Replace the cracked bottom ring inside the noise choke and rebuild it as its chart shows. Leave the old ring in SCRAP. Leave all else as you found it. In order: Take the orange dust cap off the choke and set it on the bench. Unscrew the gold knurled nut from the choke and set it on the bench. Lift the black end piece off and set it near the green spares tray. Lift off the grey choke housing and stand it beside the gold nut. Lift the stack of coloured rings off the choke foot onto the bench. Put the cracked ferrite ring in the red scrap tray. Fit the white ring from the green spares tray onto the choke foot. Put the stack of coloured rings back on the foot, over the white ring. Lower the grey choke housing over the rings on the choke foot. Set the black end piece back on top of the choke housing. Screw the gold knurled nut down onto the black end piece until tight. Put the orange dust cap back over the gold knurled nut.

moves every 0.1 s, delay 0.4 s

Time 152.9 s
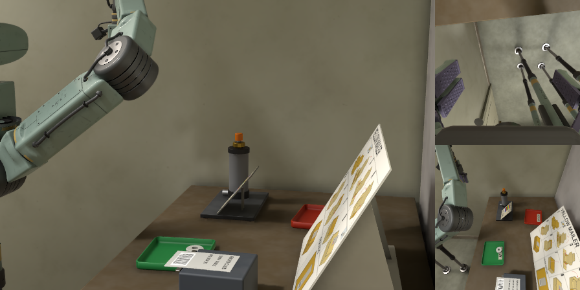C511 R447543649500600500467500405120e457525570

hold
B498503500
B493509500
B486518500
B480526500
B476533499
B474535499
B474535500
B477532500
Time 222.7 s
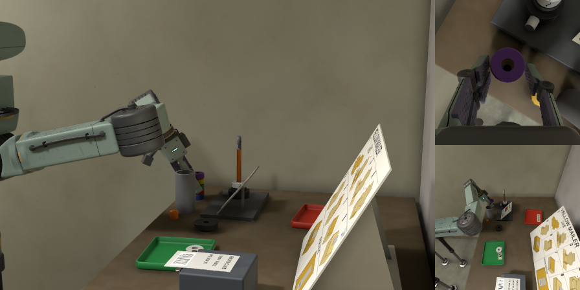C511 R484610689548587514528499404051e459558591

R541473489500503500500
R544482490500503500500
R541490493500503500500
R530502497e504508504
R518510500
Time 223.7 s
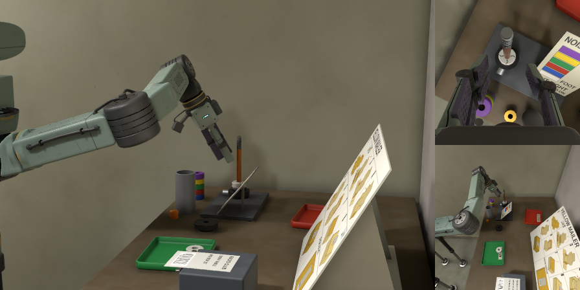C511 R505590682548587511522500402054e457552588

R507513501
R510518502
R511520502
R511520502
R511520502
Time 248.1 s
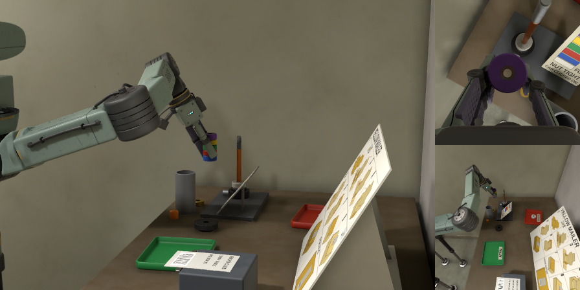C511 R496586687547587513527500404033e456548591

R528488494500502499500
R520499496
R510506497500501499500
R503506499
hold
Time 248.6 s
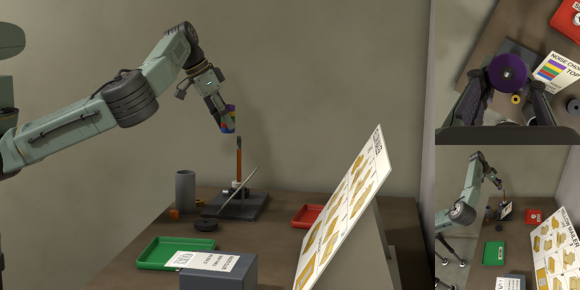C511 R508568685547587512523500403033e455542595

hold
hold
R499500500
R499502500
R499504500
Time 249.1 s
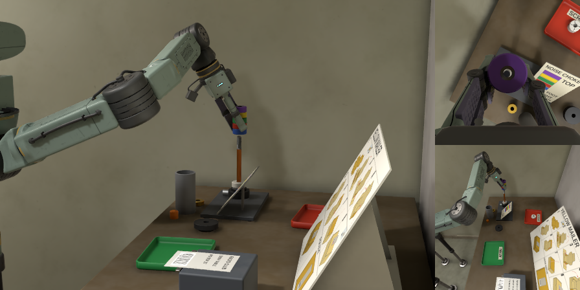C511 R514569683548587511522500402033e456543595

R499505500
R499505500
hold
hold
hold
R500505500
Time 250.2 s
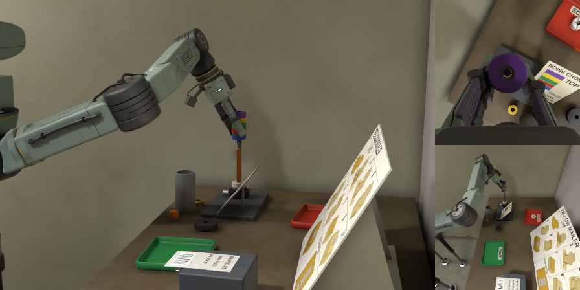C511 R514574684548587511522500402033e456545595

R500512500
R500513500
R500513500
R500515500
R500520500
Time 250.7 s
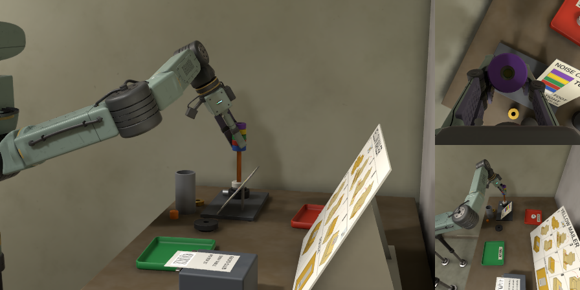C511 R514581684548587511522500402033e457548593

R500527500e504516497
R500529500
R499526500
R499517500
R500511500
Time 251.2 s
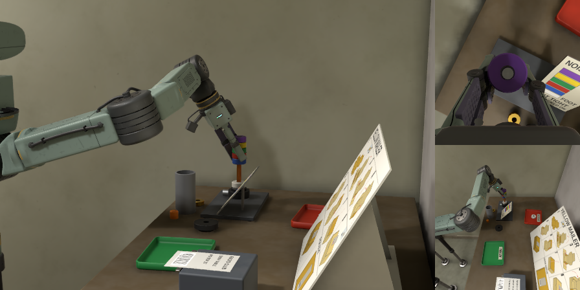C511 R514591684549587511522500402033e458552592

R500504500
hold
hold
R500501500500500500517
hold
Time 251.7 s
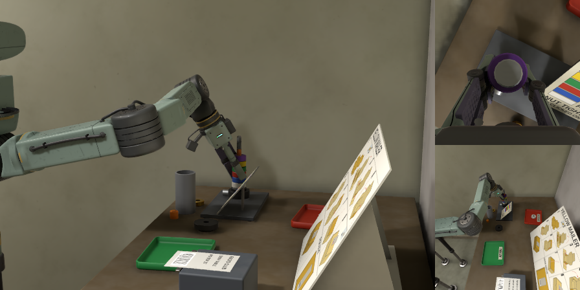C511 R514602684549587511522500402033e459558591

hold
hold
hold
hold
R497496500
R493488499
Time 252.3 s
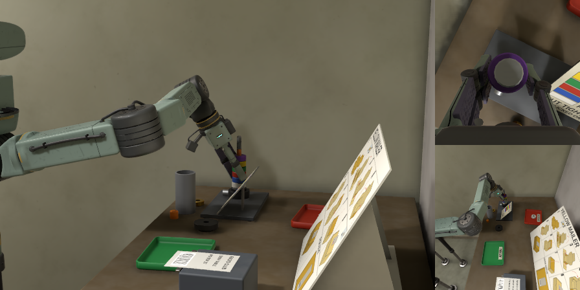C511 R514602684549587511522500402049e459558591

R488477497
R482466495
R475461492499500502500
R471462489499500505500
R471474484498501509517
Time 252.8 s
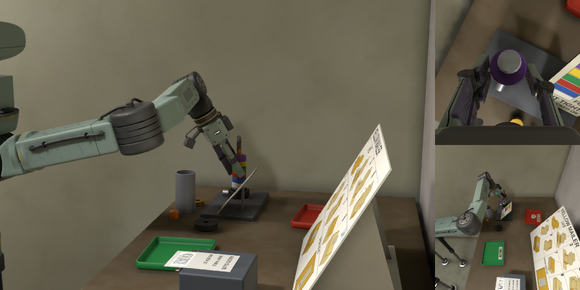C511 R512598683549587511522500402051e459557590

R472490477497501514500e496498491
R473503474496501518500
R473507473496501519500
R473507473496501519500
R474506475496501518500
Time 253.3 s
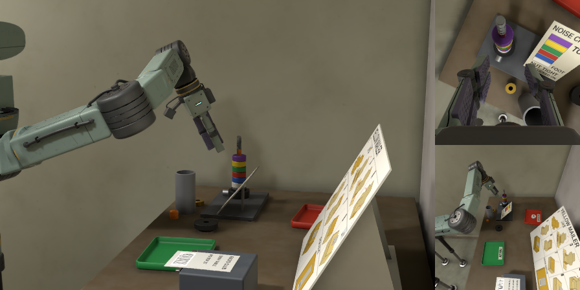C511 R498581677541591509521500402051e454547586

R479505479496501516500e493494491
R485504484497501512500e492489493
R491502490498501508500e495494495
R496501495
R499501499
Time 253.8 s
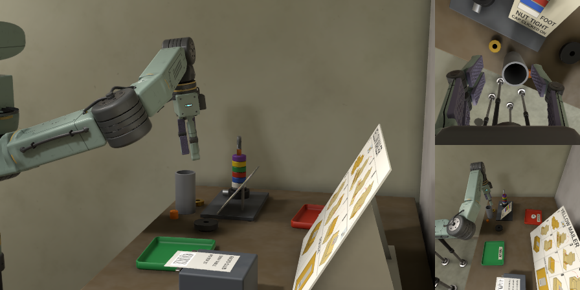C511 R483584663510600502520500402068e453550580

hold
hold
R501507500
R501515500
R500521500
R500524500
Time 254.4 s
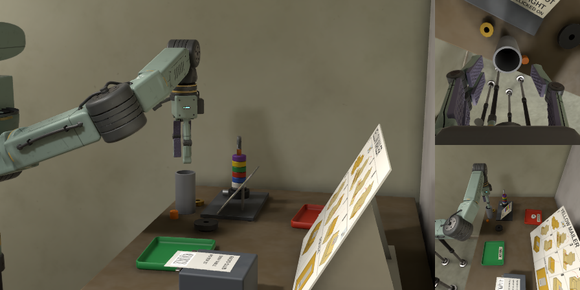C511 R480585660500600500519500402068e450547578

R500524500
R500523500
R500519500
R500516500
R500509500
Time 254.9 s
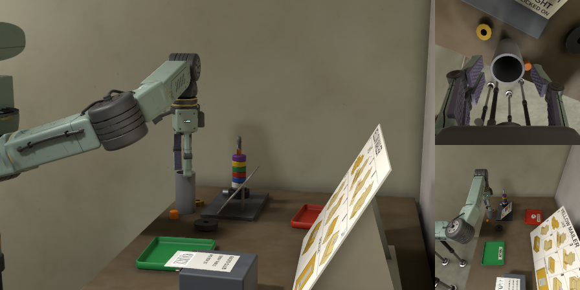C511 R480594660500600500519500402068e451551576

hold
hold
R500500500500500500476
hold
hold
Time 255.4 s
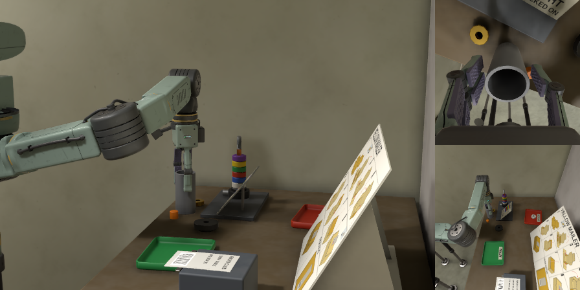C511 R480602660500600500519500402068e452556575

hold
hold
hold
hold
R500500500500500500493
R500500500500500500504
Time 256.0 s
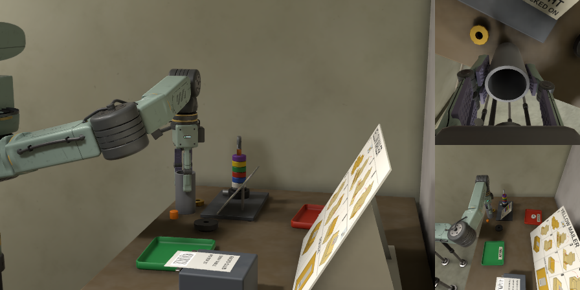C511 R480602660500600500519500402050e452556575

hold
hold
hold
hold
R500492500
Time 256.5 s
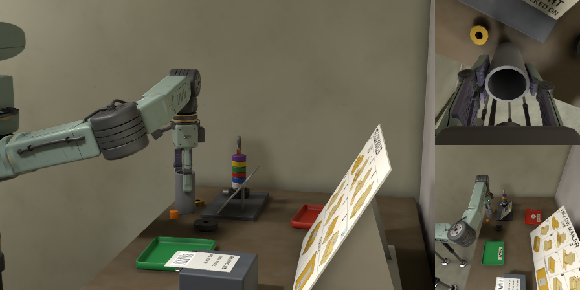C511 R480602660500600500519500402049e452556575

R501482501
R505470504
R510462507
R516459512
R521459515500499500500
R523459516
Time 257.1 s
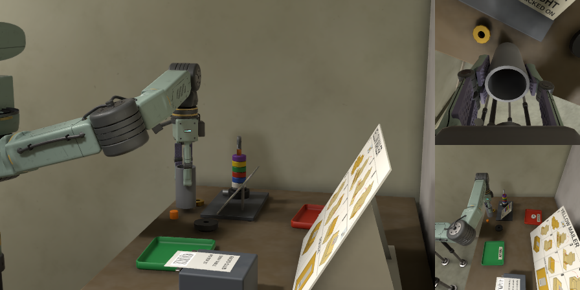C511 R481597660500600500519500402049e452554576

R523459516
R523460516
R524461517500499499500
R527465519
R531471522
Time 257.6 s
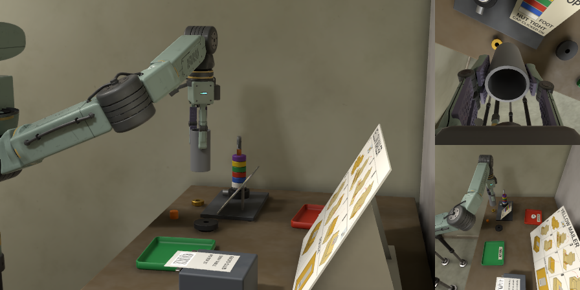C511 R491575667499600500520500402049e454544588

R533481523500499499500
R533489523e494493559
R524500517e494497541
R515507510
R508509504
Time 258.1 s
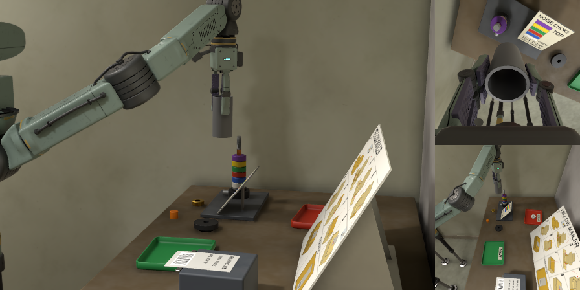C511 R505556678499600500521501402049e454535612

hold
hold
hold
R500509499
R500518499
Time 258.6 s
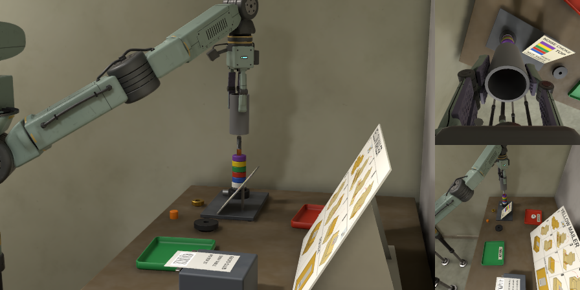C511 R515557684500600500521500402049e453535631

R500524499500500500500
R499526500
R499522500
R500516500500500500500
R500513500
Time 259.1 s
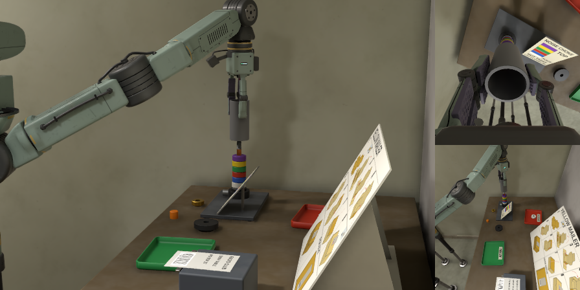C511 R515562684500600500522500402049e454536627

R500515500
R500521500
R500527500
R501530500
R500531500
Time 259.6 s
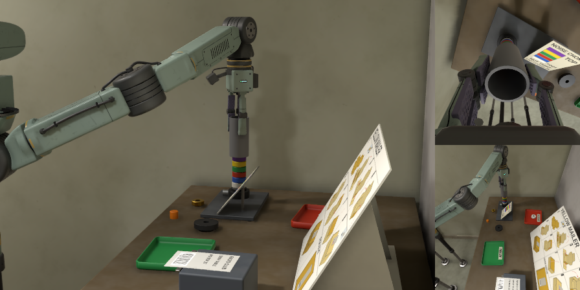C511 R514572684500600500522500402049e457541621

R500526499
R500520499
R500514500
R500509500
R500507500
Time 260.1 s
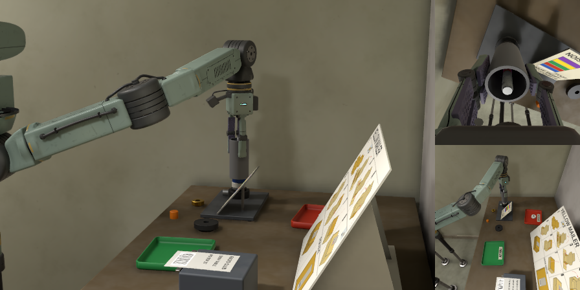C511 R514588684500600500522500402049e460548615

R500506500
R500504500
hold
hold
R500501500500500500515
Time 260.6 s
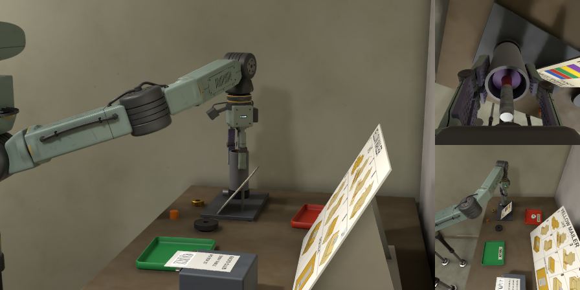C511 R514594684500600500522500402049e461551613

hold
hold
hold
hold
hold
R500495500
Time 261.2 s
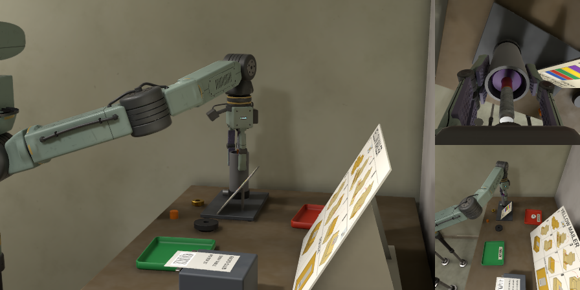C511 R514595684500600500522500402053e461552613

R500487500
R500475500
R500462500
R498455497
R496453492
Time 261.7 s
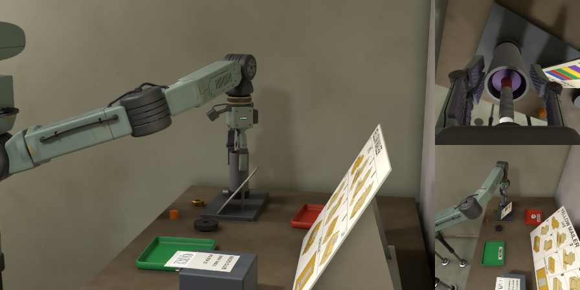C511 R514594684500600500522500402065e461551613

R492464479500502500509
R487483464500504500500
R485499453499504500500
R484507450500504500500
R484514454500504501500
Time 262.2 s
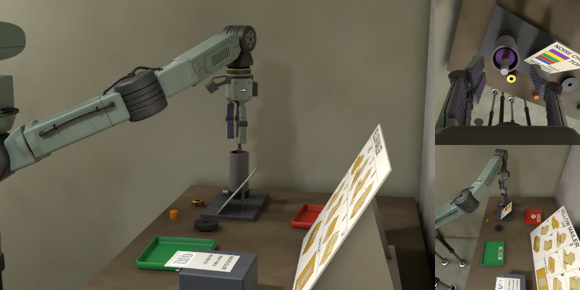C511 R514574682500600500522500402065e458542617

R484522456500505501500e487506450
R485529458500504501500
R487533461500503501500
R487534463500503501500
R487534463500504501500
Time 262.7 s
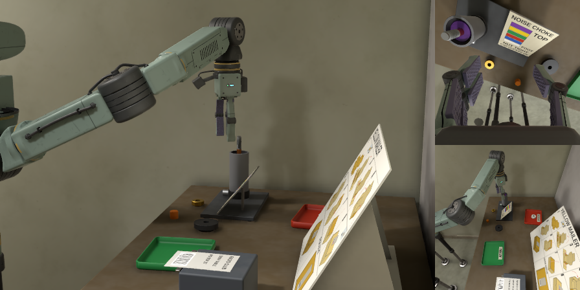C511 R506573659501600500515500401074e453540591

R487532464500504501500
R488532464500503500500
R490527471500502500500
R493520479499502501500
R496511488
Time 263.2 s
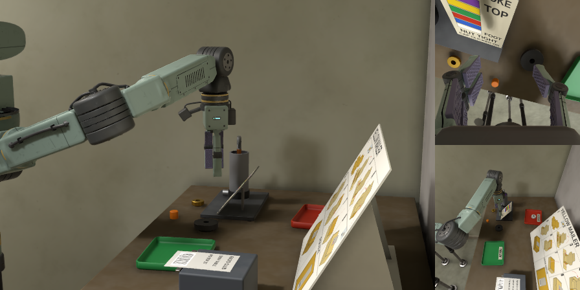C511 R498590638501600500508500400074e445548567

R498504495
R499500499500500500500
hold
hold
R501508500
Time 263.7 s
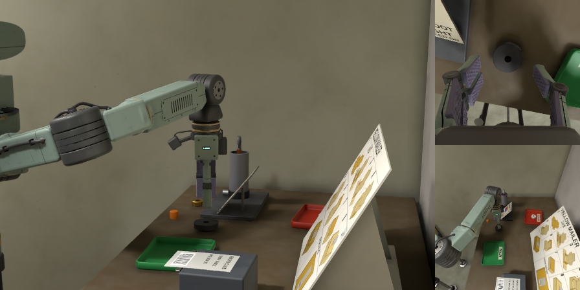C511 R493603624500600500503500400074e437555555

R501517501
R500523501
R500524501
R500522500501501500500
R500519500
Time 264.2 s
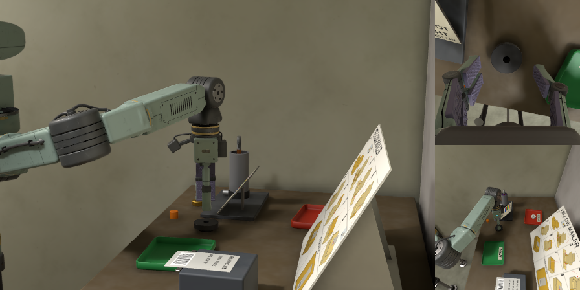C511 R493605624500600500503500400074e437555554

R500511500500500500500
hold
hold
R500499500500500500475
hold
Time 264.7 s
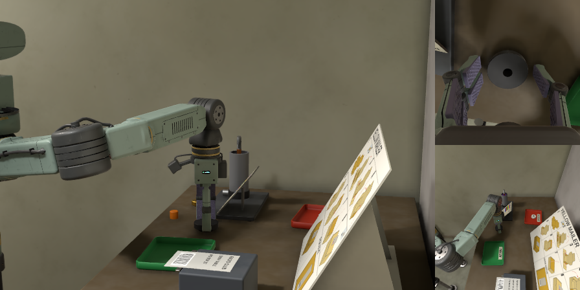C511 R493616624500600500503500400074e437561553

hold
hold
hold
hold
hold
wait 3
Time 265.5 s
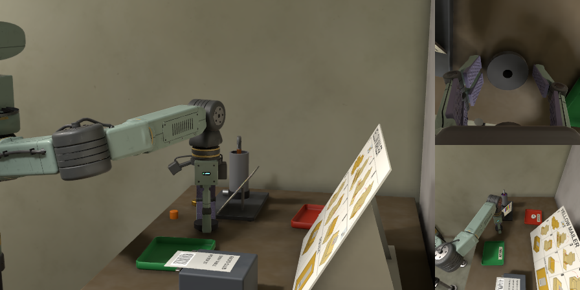C511 R493617624500600500503500400070e438561553

hold
R500501500500500500495
hold
hold
hold
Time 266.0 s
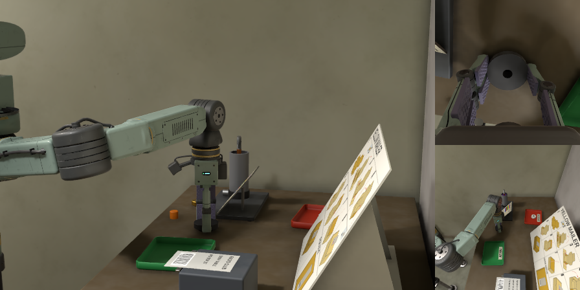C511 R493616624500600500503500400052e438561553

hold
R500491500
R501480502
R504467510500499500500
R507460520500498500500
R510458528500497500500
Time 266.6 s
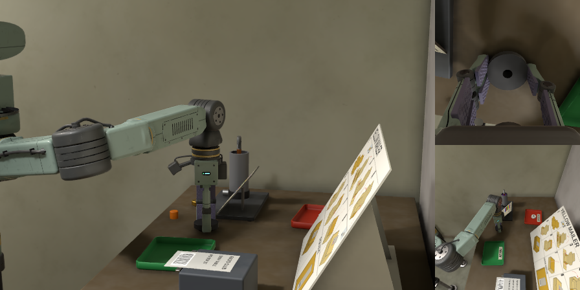C511 R493616624500600500503500400052e438561553

R512459534500497500500
R512460537500497500500
R513461537500497500500
R513464537500496499500
R514466541500496499500
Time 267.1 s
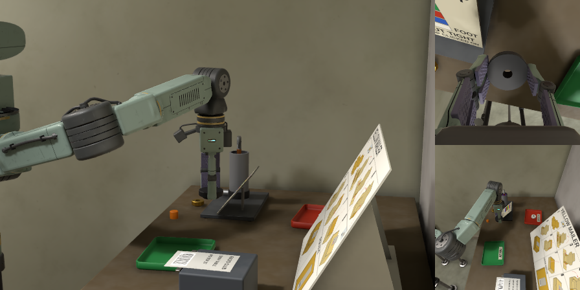C511 R497597633500600500506500400052e442553561

R515471544500496499500
R517476546500496500500
R517482547500496499500
R517486548500496499500
R516490544500496499500
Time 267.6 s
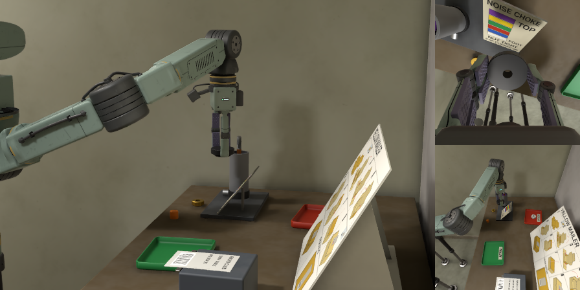C511 R504577655500600500513500401052e451543583

R513494536500496499500
R508503522
R505509510
R503508503
hold
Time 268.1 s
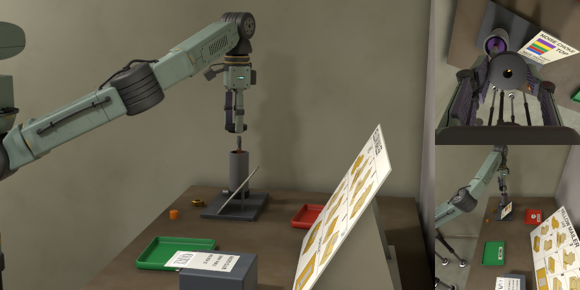C511 R513569679499600500520500402052e457540614

hold
hold
R500501500
R500503500
R500504500
R500505500
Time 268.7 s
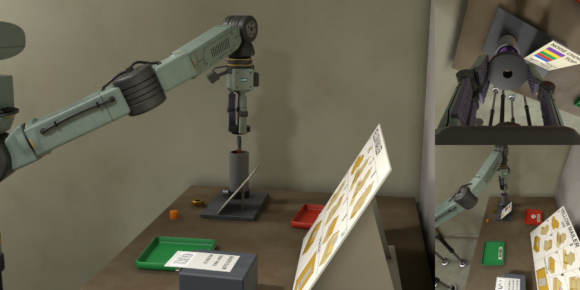C511 R515571684500600500522500402052e457541622

R500505500
R500504500
R500503500
hold
hold
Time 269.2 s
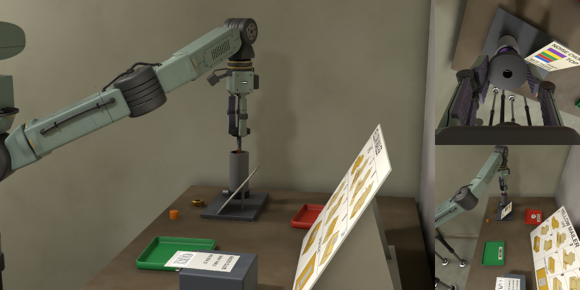C511 R515573684500600500521500402052e458542621

hold
R499506500
R499512500
R500514500
R500513500501500500500
R500512500
